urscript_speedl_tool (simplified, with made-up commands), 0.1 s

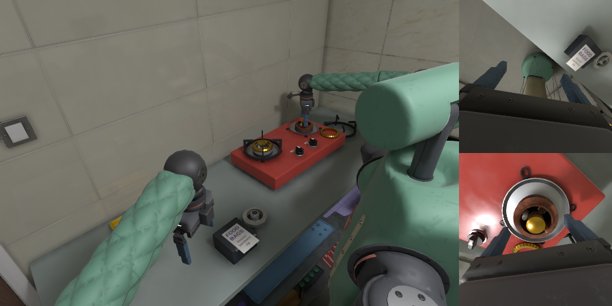R 364 715 1407, 0 100 0, 9 0 100, 110. L -116 544 462, 0 100 0, 40 0 91, 110. Base. Camera 863, -4 54 84, 100 7 0

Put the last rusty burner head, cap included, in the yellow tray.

right: speedl(in_tool([0.001, 0.001, 0.095, 0.00, 0.00, 0.00]), a=5)
right: rq_move(0)
left: speedl(in_tool([0.000, 0.000, 0.000, 0.00, 0.00, 0.00]), a=5)
left: rq_move(0)
set_base([0.000, 0.000, 0.00])
